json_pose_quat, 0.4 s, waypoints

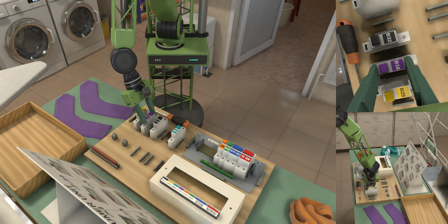R 743 -53 80, 23 33 -92, 81 -58 0, 43. Base. Camera 1437 63 720, -75 -5 -66, -4 100 -3
{"arm": {"position": [0.743, -0.053, 0.080], "rotation": [0.094, -0.870, -0.448, -0.181], "gripper": 0.043}, "base": [0.000, 0.000, 0.000]}

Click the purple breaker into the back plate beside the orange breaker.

{"arm": {"position": [0.743, -0.054, 0.129], "rotation": [0.095, -0.870, -0.448, -0.181], "gripper": 0.034}}
